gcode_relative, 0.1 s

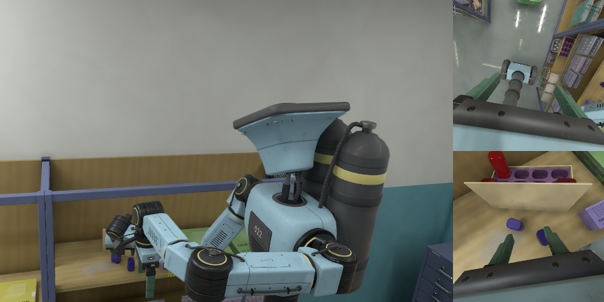R 409 -511 1112, -17 -55 -81, -96 27 2, 62. L 417 -63 1285, 0 0 -100, 0 -100 0, 110. Camera 645 966 2014, -37 -88 -30, -93 36 9

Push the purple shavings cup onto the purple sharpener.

T1 G91 G1 X-7.9 Y6.6 Z-0.2 A1.2 B-0.3 C4.0 S62.2
